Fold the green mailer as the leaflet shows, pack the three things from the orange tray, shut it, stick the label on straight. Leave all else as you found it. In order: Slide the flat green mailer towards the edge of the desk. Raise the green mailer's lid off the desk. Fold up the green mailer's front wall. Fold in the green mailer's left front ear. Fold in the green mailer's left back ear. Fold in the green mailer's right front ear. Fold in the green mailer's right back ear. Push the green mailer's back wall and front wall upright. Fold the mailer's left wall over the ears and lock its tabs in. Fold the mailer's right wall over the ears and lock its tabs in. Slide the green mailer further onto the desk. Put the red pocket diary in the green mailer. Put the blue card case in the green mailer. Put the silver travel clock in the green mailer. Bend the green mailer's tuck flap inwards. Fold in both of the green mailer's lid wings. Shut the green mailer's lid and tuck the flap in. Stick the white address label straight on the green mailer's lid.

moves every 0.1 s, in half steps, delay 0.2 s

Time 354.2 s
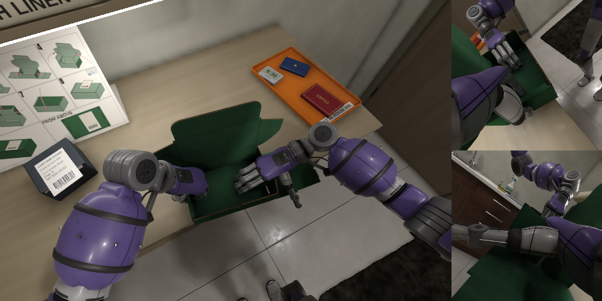C561 R516652306454587481421451464093t614494562i522603625m507601624r488597622e602616272 L473641293482598494407481467004t515462622i518443624m504442622r487442620e443595220

Ri499497501m491499502
Rm493497501
Ri499499500m499496499
Ri499506498m505497499
Ri500507497m509499498
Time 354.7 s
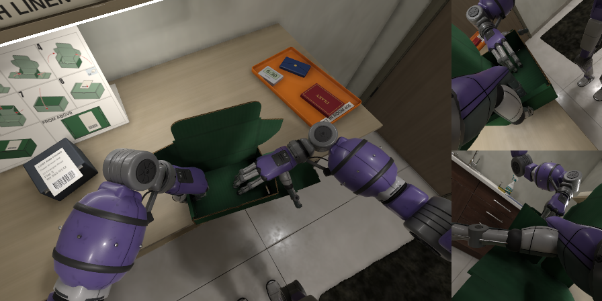C561 R516652306454587481421451464093t614494562i521602626m498603627r487597622e602616272 L473640293482598494407481467004t514462622i518443624m505442623r487442620e443595220

Rm509499498
Ri501499500m508498498
hold
Ri500501500m500499501 Lt502479492i502514495m500506498r501504498
Rm496501502 Lt500495498i501503499m500501499r500501500
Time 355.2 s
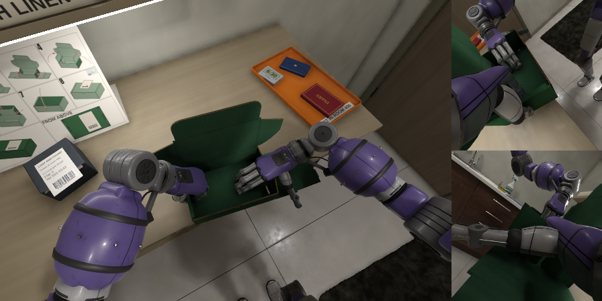C561 R516652306454587481421451464093t614494562i521604625m508601624r488597622e602616272 L473640293482598494407481467004t514462622i518443624m505442623r487442620e443595220

Ri500501500m495501502 Lt500501500i500499500m500499500r500499500
Ri500498501m492500502 Lt500501500i499498500m500498500r500498500
Rm491499501 Lt500501500i499498500m500498500r500498500
Ri500499500m492498501 Lt500502500i499498500m500498500r500497500
Rm497497500 Lt500509500i500492500m500492501r500493500
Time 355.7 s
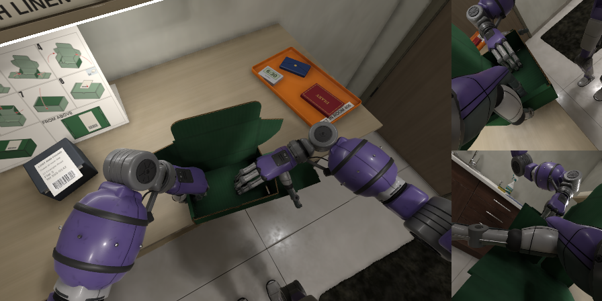C561 R516652306454587481421451464093t614494562i521604625m504602625r488597622e602616272 L473641293482598494408481467008t514464623i518441624m505441623r487441620e443595220

Ri500501499m503496499 Lt500514501i501487501m500488502r500489501
Ri500498500m508495499 Li502490501m500490502r500490501
Rm509495499
Rm508495499 Li502499500
Ri500499501m507496500 Lt501501500i502499500
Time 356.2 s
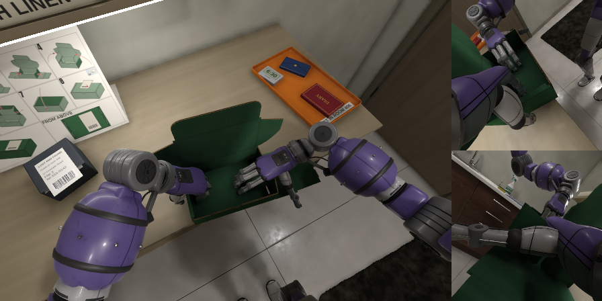C561 R516652306454587481421451464092t614494562i521603625m501601625r488597622e602616272 L473641293482598494408481467032t514476624i518429625m505429625r487430621e443595220

Ri500496502m503497501
Rm498499503
Ri499499500m492500503 L499498502500500496500
Ri499503499m491500503 L496490503504500488500m499500500
Ri499508497m491500501 L494484503507500479500
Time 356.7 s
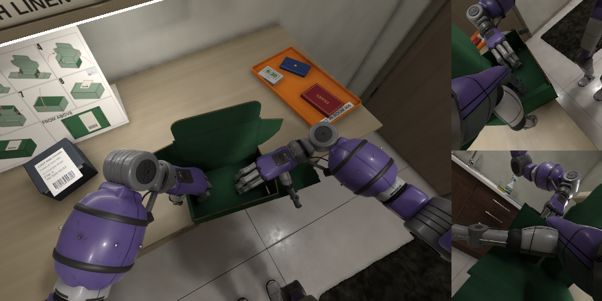C561 R516652306454587481421450464091t614494562i522601626m509600625r488597622e602616272 L473641293482598494408481467036t515479624i521428625m505428625r487428621e443595220

Rm493499499 L494482503509500475500
Ri501507497m497498498 L494484503508500477500
Ri501502499m502500497 L495490502505500487500
Ri501500500m507500497
Rm509499498
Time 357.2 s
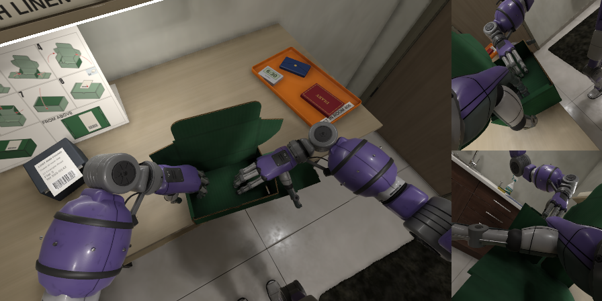C561 R516652306454587481421450464094t614494562i520605624m498602626r487597622e602616272 L473637294498600499406498466036t515479624i521428625m504428625r487428621e442595217

Ri500501500m506499501 L501502503
Ri500501500m500499502 L500494504
Ri500499500 L501470507500504500500
Rm496500501 L501450507
Ri500501500m495499502 L495448502500504500500
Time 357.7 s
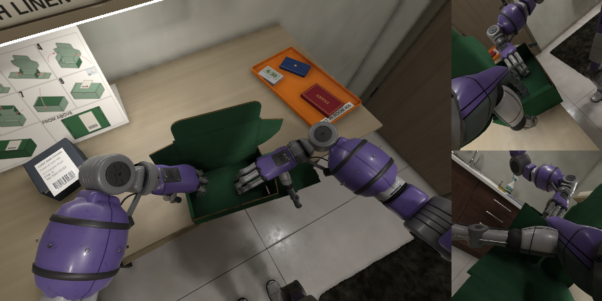C561 R516652306455587481421451464093t614494562i521604625m507601624r488597622e602616272 L473636294500600500406500466036t515479624i521428625m504428625r487428621e442595217

Ri501508497m495498501 L485460494
Rm496497501 L473482491
Ri501507497m499496500 L471500491
Ri500502499m503496500 L480514496
Ri500499500m506495499 L493520501
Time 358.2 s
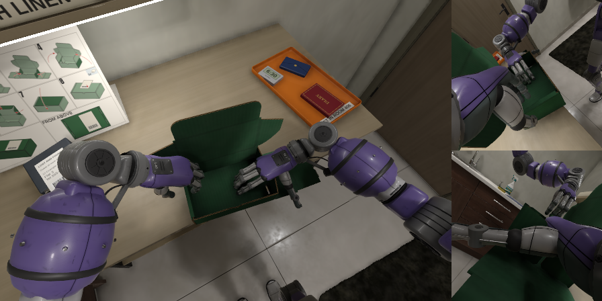C561 R516652306454587481421451464094t614494562i521605624m501602626r488597622e602616272 L470625293500600500405500469036t515479624i521428625m504428625r487428621e440591218

Rm508495498 L499522502
Rm508495498 L500524500
Ri500506498 L498528499
Ri500508497m500498501 L497532501m500498502
Rm494499503 L496532500m500496504
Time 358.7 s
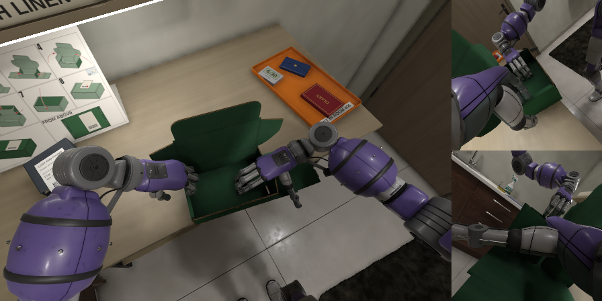C561 R516652306454587481421450464091t614494562i521602625m508599624r488597622e602616272 L468628293501600501405501469035t515479624i521428625m504429623r487428621e440592217

Ri499500500m492497504 Lm500496504
Ri500498501m492496504 Lm500495505
R497512496i500497501m491497503 L490520497m500494506
R498494495i500497501m493496501 L490504497m500494507e494490499
R499468493i500497501m497496499 L496488498m500493507
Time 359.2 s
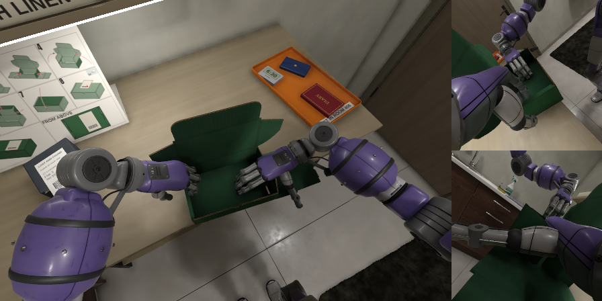C561 R517652306454587480421450464094t614494562i521606624m503601626r488597622e602616272 L469630293502600502405502469034t515479624i521427625m504432620r487428621e440593217

R505438494i500497501m503501498 L512480504i500501500m499492507
R519418494m505500497 L531476510m499493505
R531406493i500499500m505501499 L547476513m500500499
R529416493m503501500 L549484514m500504497
R517450493 L528492510m500505496
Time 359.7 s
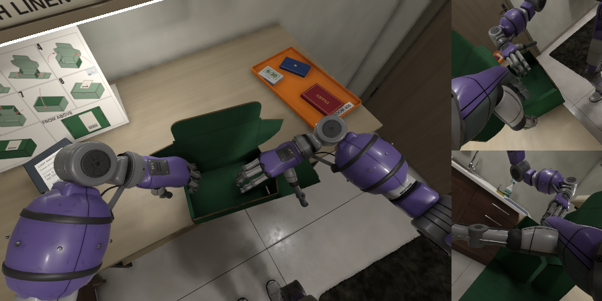C561 R518641304455587480421450464091t614494562i521601626m501600626r487597622e607615272 L470625294500600501405500469039t515479624i521428625m504423629r487428621e439591218

L510498503
hold
R500502500
hold
hold
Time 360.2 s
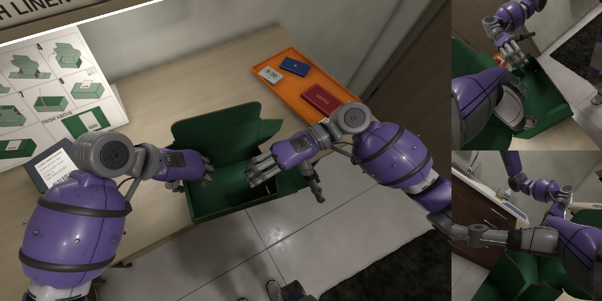C561 R522630303454587480421450465092t614494562i521601625m504601626r488597622e612612273 L477623296500600500405500469036t515479624i521428625m504428625r487428621e441591222

L500504500
hold
L501504498
hold
R500502500
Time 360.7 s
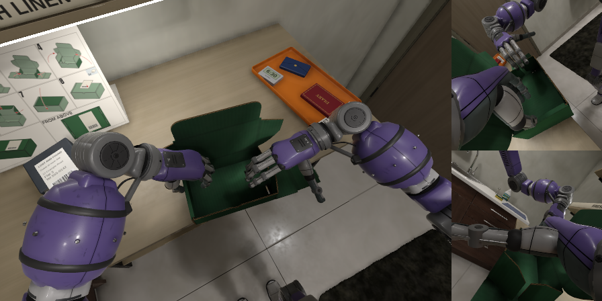C561 R522630303454587480421450465092t614494562i521601625m504601626r488597622e612612273 L477623296500600500405500469036t515479624i521428625m504428625r487428621e441591222

Rt497498506i500499500r500499500 Lt500502500i500498500m500498500r500498500
R527490492499514497500t475491534i500493500m500494500r500493500 L508506502500490500500t500507500i500493500m500493500r500492500
R566476478500534496500t445492553i500488500m500489500r500488500 L518510505502476501500
R590472466501544498500t417503553i500489500m500489500r500488500 L527512505502466501500
R587478464501542507500t424514532i500489500m500489500r500488500 L528514503501464503500
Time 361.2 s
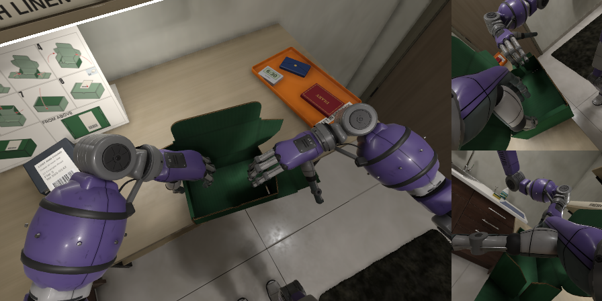C561 R525628302454587483418451470094t602488582i521596626m504598626r488593622e614612272 L478624296500600500407500464044t515482624i521424625m504424625r487423621e441591221

R573498468499536520500t452513512i500489500m500488500r500494500 L524520506501464503500
R562518476498530530500t480507501i500489500m500488500r500495500 L521524507504464502500
R559532479500528538500t495505500i500496500m500495500r500496500 L521528507504464502500
R554540479500526543500t499509500i500496500m500495500 L520530506502464501500
R543548478503528542500t500510500 L520536506502464501500
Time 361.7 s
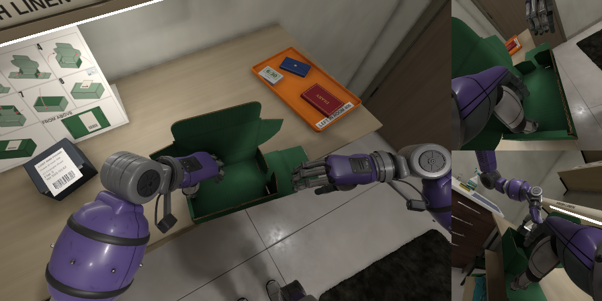C561 R545626295439579500421439499066t516499625i521579626m504580626r488579622e636609243 L484629298498600502423499436050t515486624i521421625m504421625r487420621e443596216

R532556478505530541500t500509500 L518544505502464501500
R519564476509532539500t500509500e424522413 L518548505502464501500
R509570473510532537500t500505500i500499500m500499500e434514436 L516550504502466501500
R503572477510534532500t500510499i500493499m500496499e442512456 L512544502502476501500
R499574481511536531500t500501500i500500499m500499500e429518472 L506534501502488501500
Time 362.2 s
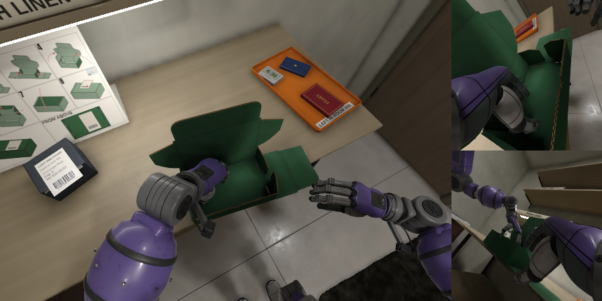C561 R553638290417551523450414512049t515512625i521576626m504576626r488576622e622615213 L489639299496600502447499415050t515486624i521421625m504421625r487420621e448603212

R489572492509534525500t500503500i500500499e417524490 L500526500
R476568503509532521500i500504500m500502500e420526510 L500522500
R466568514510532516500t500502500e437526530 L500520500
R464568522509530514500i500501501e453524546
R465550540507522508500e465524558 Lt500500501
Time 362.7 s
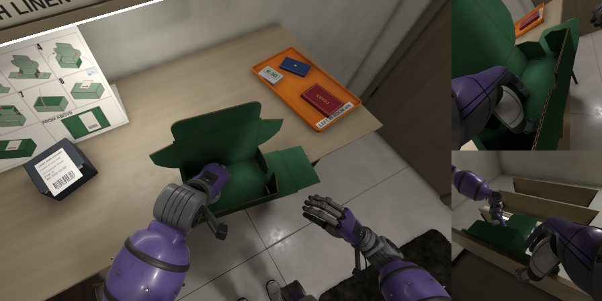C561 R551656289419526553478404514044t515517625i521575625m504575625r488576622e603620207 L490645300496600503455501411050t515486624i521422625m504421625r487420621e451607210

R471524559504510505500 Lt500499501i500498501
R479488557502498501500 Li500497501
R489462537497490496500
R499440520495486493500
R503430511493484492500 Li501495500
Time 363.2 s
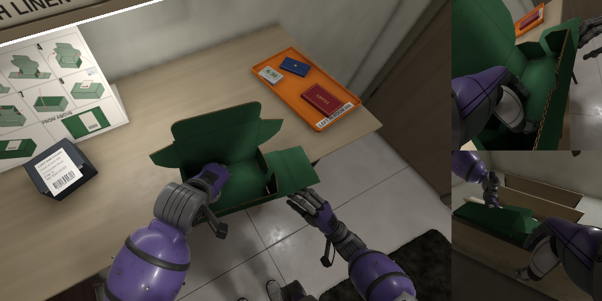C561 R544661300424518562486402511043t515517625i521576626m504576625r488576622e594626221 L490645300496600503455501411050t515487624i521423625m504421625r487420621e451607210

R507428508491480486500
R513432509488474480500 Lt501499500i501495500
R514436512487472477500m499502501
R510442512488472476500
R504444513489472474500i500503500m499500500 Li500495501
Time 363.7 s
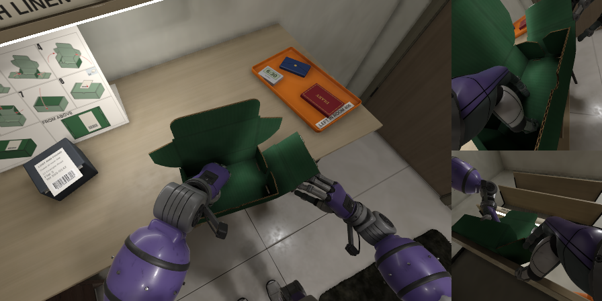C561 R546645302417534545470406516042t515517625i521574626m504576625r488576622e608622216 L490645300496600503455500411050t515486624i521422625m504421625r487420621e451607210

R501450512491474475500m500499500
R495456513492474476500i500503500 Lt500499501i500494501
R486460513493472474500i500503500
R478464511493472474500e563450599
R472466510496472473500 Li501494500
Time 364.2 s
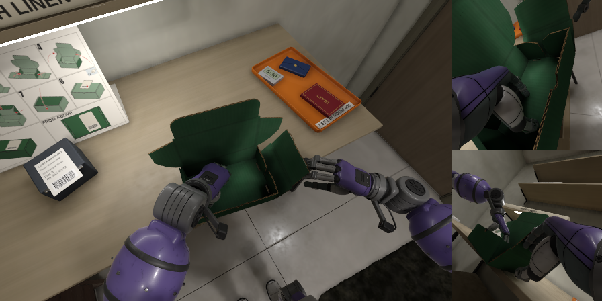C561 R546633304420556521446417513043t515517625i521575625m503576626r488576622e630613229 L490645300496600503455501411050t515486624i521422625m504421625r487420621e451607210

R468468510498472474500
R465470511498472474500
R456474511499472472500
R448482513501474471500 Lt501499500
R445490514502474474500i501501500
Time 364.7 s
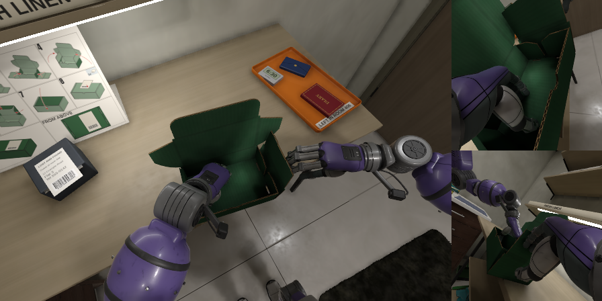C561 R539625305433575500425433499043t515517625i521576625m504576626r488576622e641600256 L490645300495600502455500411051t515486625i521419625m504421625r487420621e451607211

R448498513500476478500 Li500497500
R451506512501478480500
R456516511504480484500 Lt500499500
R465526506505486482500 Li500498501
R472534501506494480500i499504500 Lt501499499
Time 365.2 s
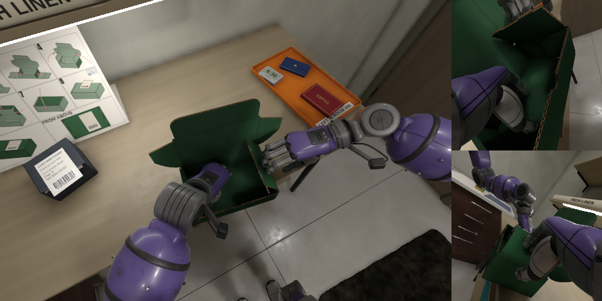C561 R527625307452587489415451480042t515517625i522574625m504576626r488576622e631596278 L490645300495600502455500411051t515486625i521419625m504421625r487420621e451607211

R480536496507498474500
R482534495510500467500i499500500m500501500 Li500498500
R483528498511500463500i500498501
R485526499511500461500
R488520501511500461500i500498500 Lt501498501i500499501
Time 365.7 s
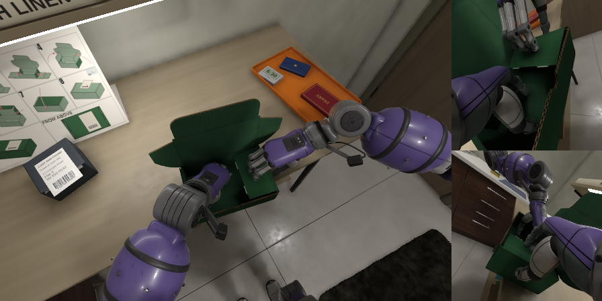C561 R521633307473596493408472474044t515517625i521578625m504576625r488576622e622597286 L490645300496600504454502411051t515486624i521420625m504421625r487420621e451607210

R493514505511498463500
R492512507511498463500
R492512507511498461500m501499500 Li500499500
R490512506511496461500 Li500499500
R490512506512496464500 Li500500499
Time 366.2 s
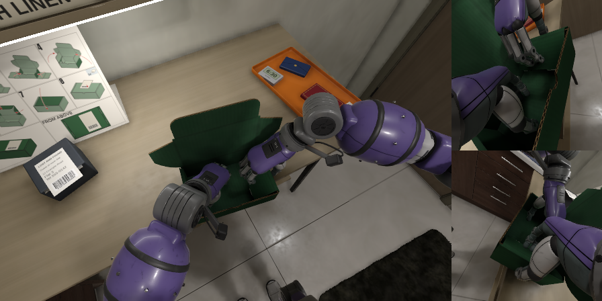C561 R520637308508600502404508472044t515517625i521576625m504577625r488576622e610595294 L490645300496600503454501411051t515486624i521420626m504421625r487420621e451607210

R493510505509498475500m500499500
R498506504504500488500
R501502503m499499500
Li500501501
Rt500502500m499499500r500499500
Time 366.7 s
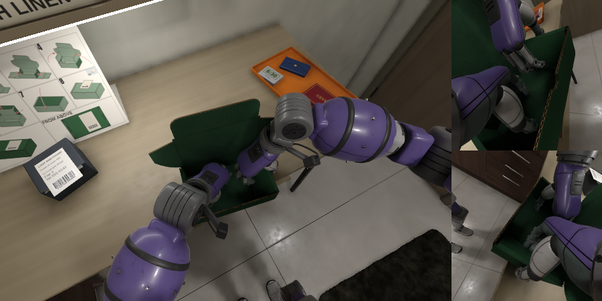C561 R519639309529595510409531471044t515517625i521576625m505577625r488576622e598593299 L490645300496600502454500411051t515486624i521419625m504421625r487420621e451607211

R501504503t500506500m499500500r500495500 Li500502501
R503508504499500502500m500501500 Lt501497500
R503510504498500504500t500506500m501500500r500495500
R503510504t499505500r500495500
R502510505498500504500t500502499i500498500m500499500r499500500
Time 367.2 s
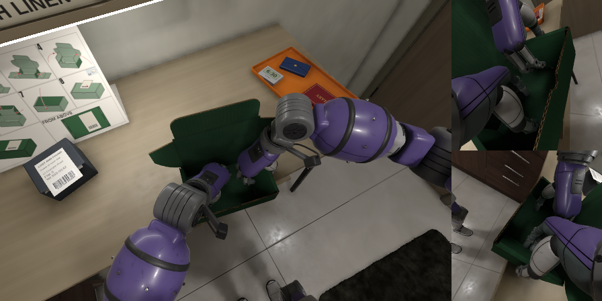C561 R520640309528596509409530471039t516522625i521576625m504577625r488572622e598593299 L490645300496600503454501411051t515486624i521420626m504421625r487420621e451607210

R502508505498500504500t500507498i500496499m500498499r500499500
R503506504498500504500t500509498i500494500m500497500r500499500
R503502504498500504500t500506499i500496500
R503502504499500506500t500506499i500496500m500498500 Li500502500
R501502503499500506500t500507499i500495499m500497500r500497499 Lt501496501
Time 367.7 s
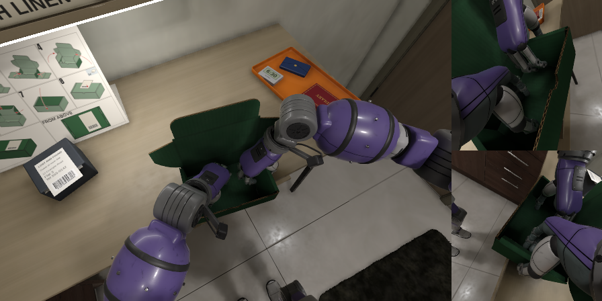C561 R520641310525597508408526470031t515527624i521573625m504575625r488570622e600594298 L490645300496600503454501411051t515486624i521420626m504421625r487420621e451607210

R502502501498500504500t500508498i500494498
R501500503498500504500t501509498i500493499m500497500 Lt501496500
R501500503t501510497i500494499m500497499 Li500502499
R499500502499500502500t501511497i500494499r500498500
R499498502499500502500t501512497i499493499m500497499
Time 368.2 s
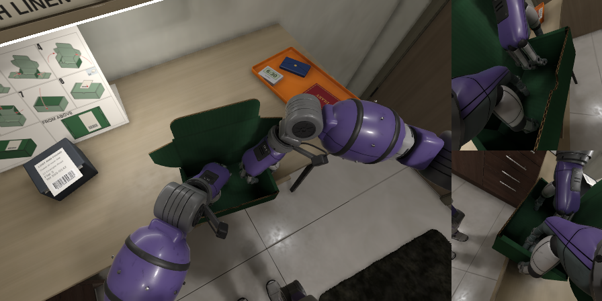C561 R521641310521598507407522470025t515530623i521570625m504571625r488568621e603594297 L490645300496600503455500411051t515486625i521420626m504421625r487420621e451607210

R499498502498500504500t501513497i499492499r500498500 Li499503500
Rt501514496i499491498r500497499
R500498500499500502500t501516495i500490497m500497499
Rt501517495i500489497m500496499r500497499
R499500502t502518494 Lt502495500
